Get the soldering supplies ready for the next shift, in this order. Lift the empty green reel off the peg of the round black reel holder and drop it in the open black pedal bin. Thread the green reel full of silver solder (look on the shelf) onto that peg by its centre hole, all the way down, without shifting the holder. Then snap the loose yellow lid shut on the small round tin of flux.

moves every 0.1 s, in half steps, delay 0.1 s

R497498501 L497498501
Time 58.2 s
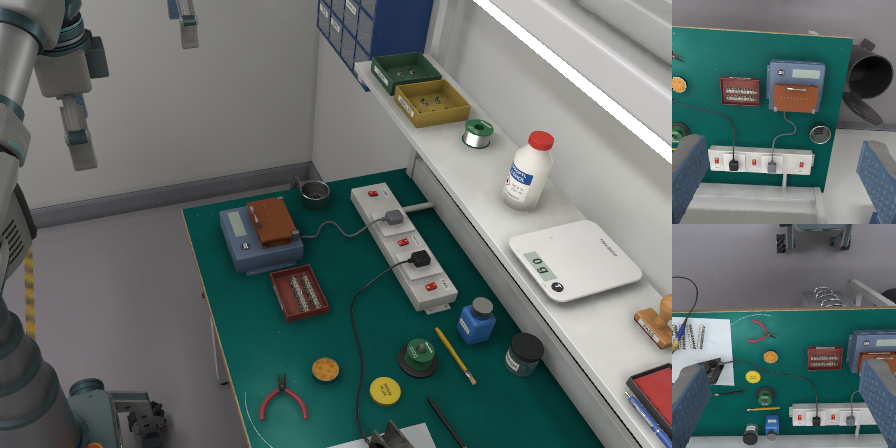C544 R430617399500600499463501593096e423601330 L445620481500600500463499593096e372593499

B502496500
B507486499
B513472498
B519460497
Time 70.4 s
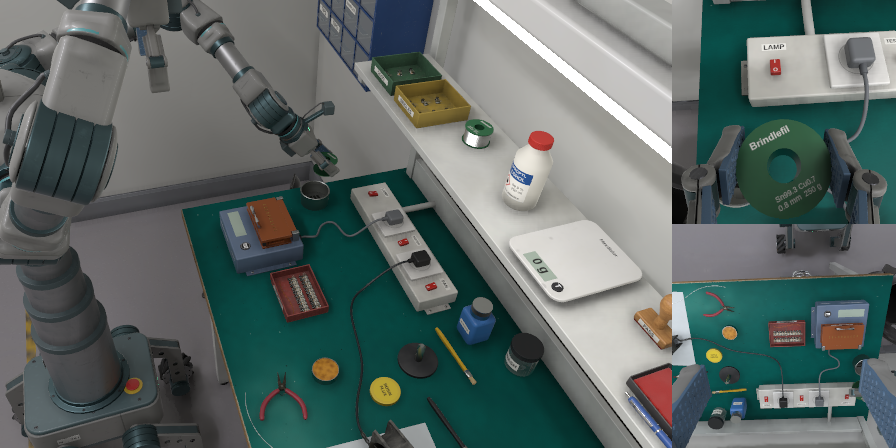C544 R442617443500600499465501594096e434601374 L510723535564575519528500404053e419648571

L439536575495472504500e475514536
L435540579495470504500e474510534
L435540579497468505500e470530541
L437540580497468505500e465546547
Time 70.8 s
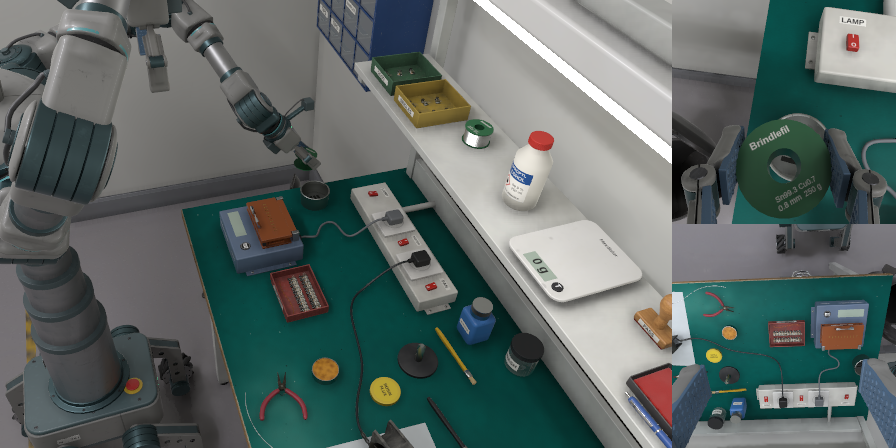C544 R442617443500600499465501594096e434601374 L497732551556577530549498413053e412651580

R496498503 L437540580497468505500
L435540579497468505500
L436542577497468505500
L437544575497470505500e457542536
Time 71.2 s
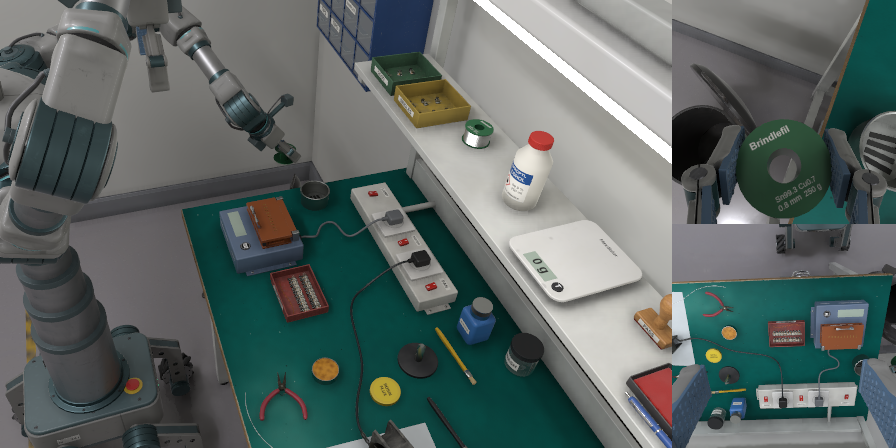C544 R442617443500600499465501594096e434601374 L483741568545580540568498427053e403659589

L440548573497472505500
L441556571496474503500
L446560567496476503500
L448568561498478504500
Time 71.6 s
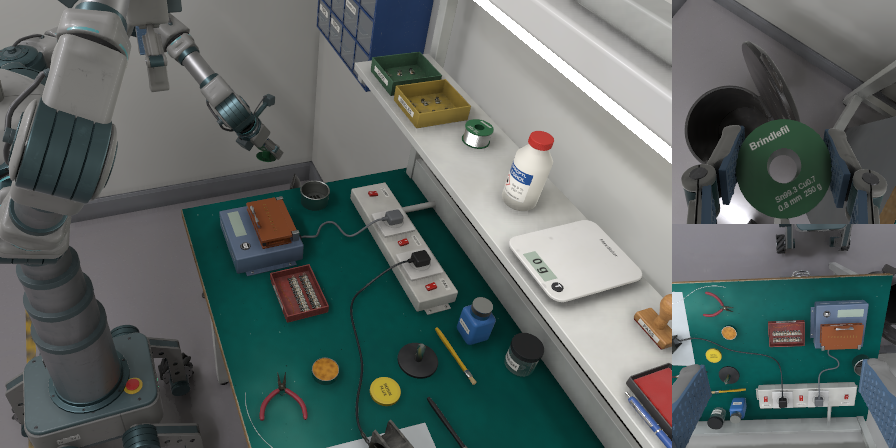C544 R442617443500600499465501594096e434601374 L471754584534583545581498442053e393668595

L452574554498482504500e488534505
L457580550498486504500e489540503
L462584544496488503500e482556504
L465590538496490503500e487566498
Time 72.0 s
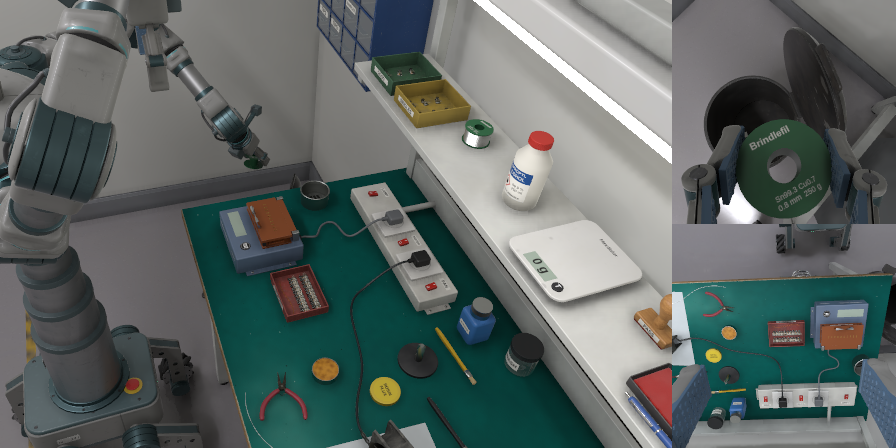C544 R442617443500600499465501594096e434601374 L461772595526585547588500452053e390677597

L469590534496494503500e497556492
L476594526497496501500e508554484
L480596521497498501500e513558480
L482598518e515560474
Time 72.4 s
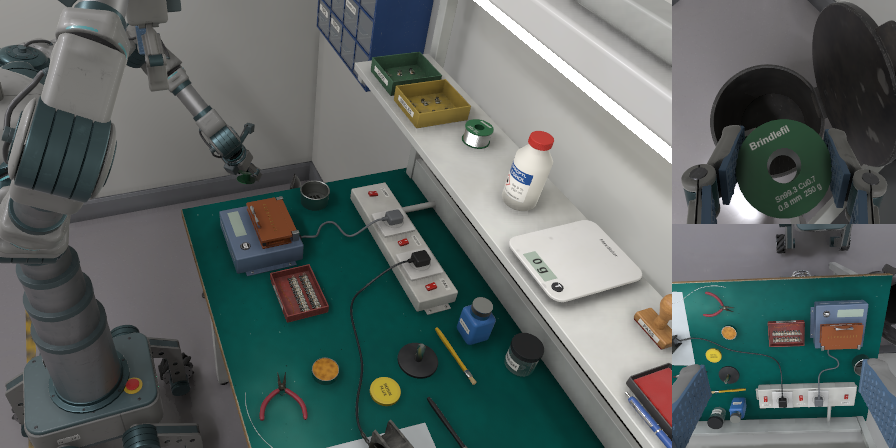C544 R442617444500600499465501594096e434601374 L456791601522586546590500456053e390686595

L482596518497502501500e515562470
L482596518497502501500e515566463
R497498496 L483598516e516572456
L483596516497500501500e515576449
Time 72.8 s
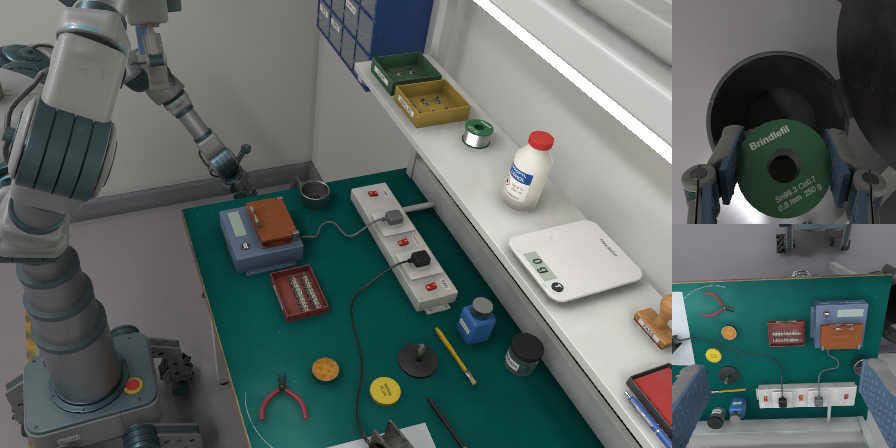C544 R442617444500600499465501594096e434601374 L452817606521587544590500456053e393704586

L484590514e512578441
L487572512497502501500
L489552508
L496524503
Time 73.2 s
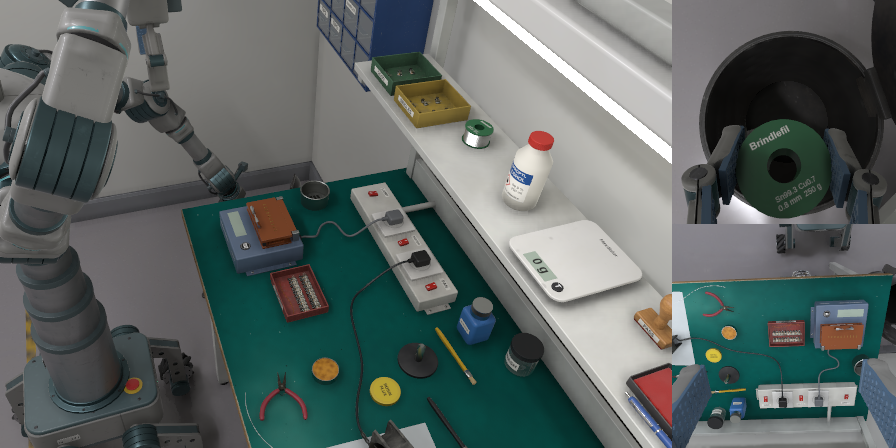C544 R442617444500600499465501594096e434601374 L449834609521588542589500455053e395719575

hold
hold
hold
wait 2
L499494497
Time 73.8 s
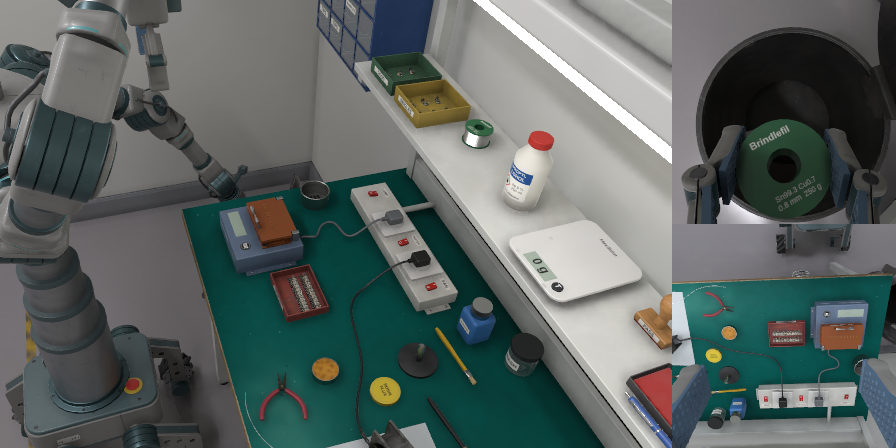C544 R442617444500600499465501594096e434601374 L450835609521588542589500455053e395720573

L500492496
hold
hold
hold
L498496499500500500525
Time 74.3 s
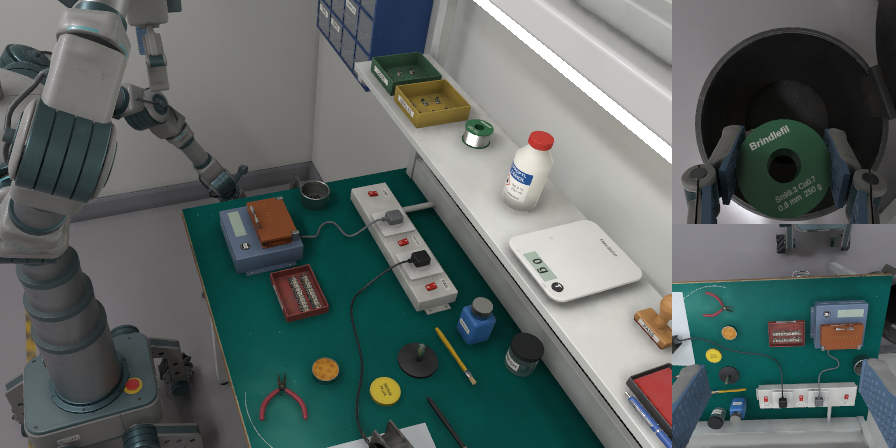C544 R442617444500600499465501594096e434601374 L450835609521588542589500455053e395720574

hold
hold
hold
hold
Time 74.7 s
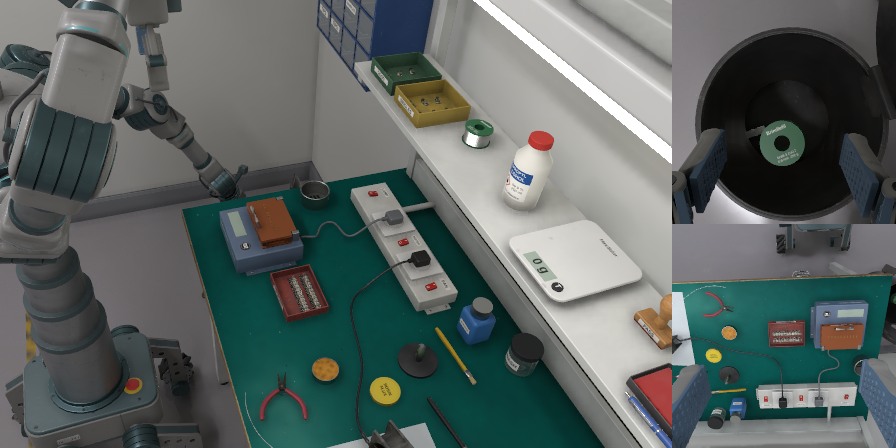C544 R442617443500600499465501594096e434601374 L450835609521588542589500455078e395720574

hold
L500480496501502498500
L505452491501508498500
L506422488502512496500
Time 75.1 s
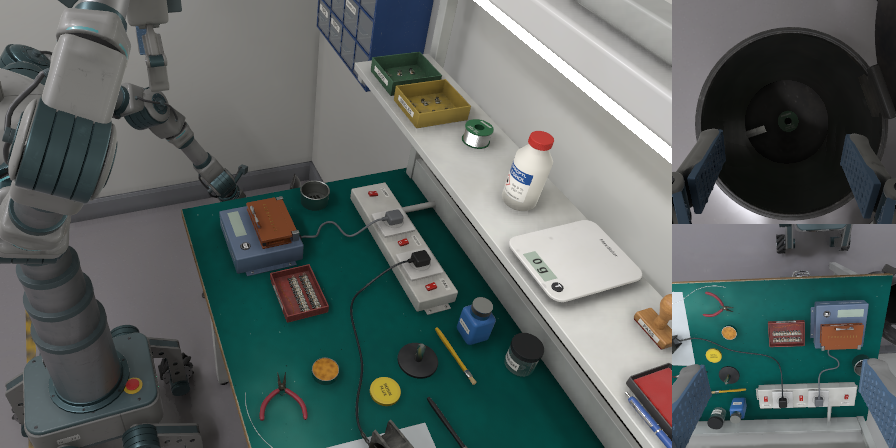C544 R442617443500600499465501594096e434601374 L450832608522588542589500454078e394715578

L509402482502516496500e482418565
L512392481504520497500
L512390481503520499500e464430553
L512388481503520499500e458436548
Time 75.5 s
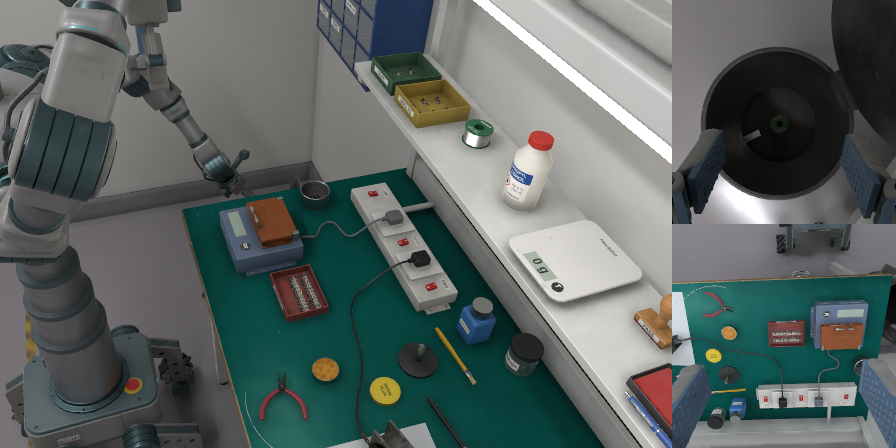C544 R442617444500600499465501594096e434601374 L452811605529586541582499443078e388698592

L514388482504520497500e462436539
L514388482502520496500e466436532
L512388481502520496500e468434527
L514388478504520497500e471438521
